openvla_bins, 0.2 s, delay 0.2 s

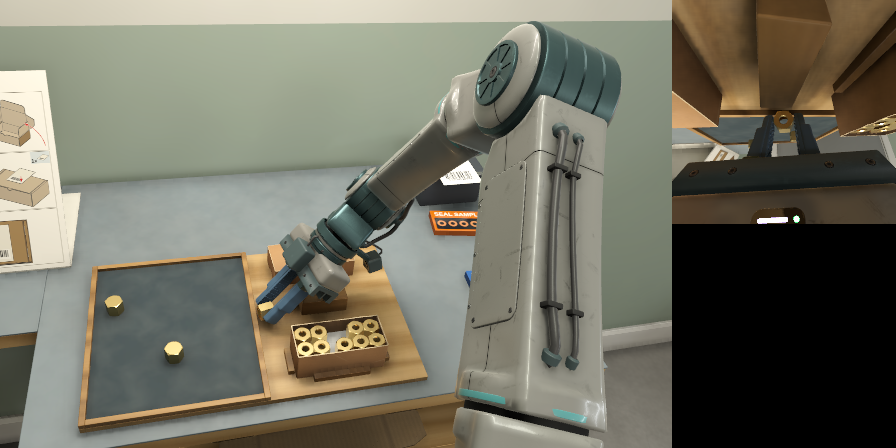R -97 121 882, -68 70 21, 43 62 -66, 24. Base. Camera 1509, 9 -76 -65

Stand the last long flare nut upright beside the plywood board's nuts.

124 128 125 141 146 109 41 128 128 128
